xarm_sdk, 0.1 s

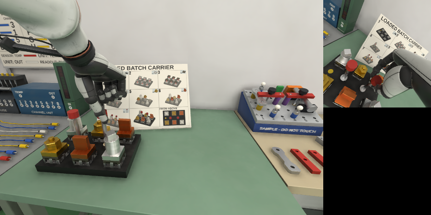R 552 -176 978, 2 0 -100, 100 4 2, 5, tips 6 48 177, 37 85 179, 9 63 98, -14 59 88, -31 58 79. Base. Camera 160 -420 1180, 91 13 -40, 14 -99 -1
arm.set_servo_cartesian([551.6, -175.9, 978.1, 178.9, -0.1, 92.5])
arm.set_gripper_position(28)
arm.move_thumb(6.0, 48.2, 176.6)
arm.move_index(36.8, 84.9, 178.9)
arm.move_middle(9.3, 63.1, 98.4)
arm.move_ring(-13.9, 58.5, 88.2)
arm.move_little(-30.9, 58.1, 79.5)
base.move(0.0, 0.0, 0.0)

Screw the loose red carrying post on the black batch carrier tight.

arm.set_servo_cartesian([551.6, -176.1, 977.8, 178.9, -0.1, 92.4])
arm.set_gripper_position(0)
arm.move_thumb(19.0, 52.2, 174.6)
arm.move_index(28.8, 79.9, 175.9)
arm.move_middle(9.3, 63.0, 98.4)
arm.move_ring(-13.9, 58.6, 88.4)
arm.move_little(-29.9, 58.4, 78.6)
